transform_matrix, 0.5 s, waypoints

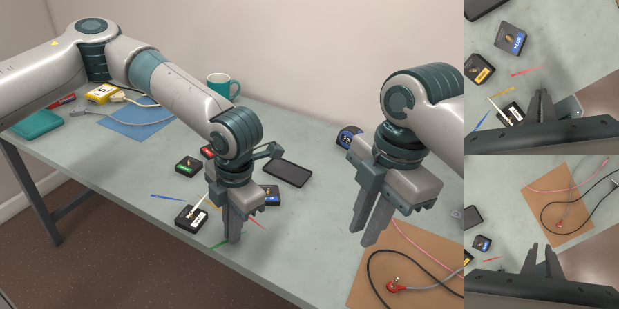R 526 -328 123, 0 0 -100, -61 -79 0, 20. L 476 -100 12, 0 0 -100, -39 -92 0, 6. Camera 110 -319 563, 67 41 -62, 53 -85 1
right matrix: 0.792 -0.611 0.002 0.526 -0.611 -0.792 0.003 -0.328 0.000 -0.004 -1.000 0.123; gripper: 0.020
left matrix: 0.921 -0.389 0.001 0.476 -0.389 -0.921 0.003 -0.100 0.000 -0.003 -1.000 0.012; gripper: 0.006

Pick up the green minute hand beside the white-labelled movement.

right matrix: 0.792 -0.611 0.002 0.527 -0.611 -0.792 0.003 -0.328 0.000 -0.003 -1.000 0.122
left matrix: 1.000 0.005 -0.004 0.472 0.005 -1.000 0.002 -0.099 -0.004 -0.002 -1.000 0.010; gripper: 0.008
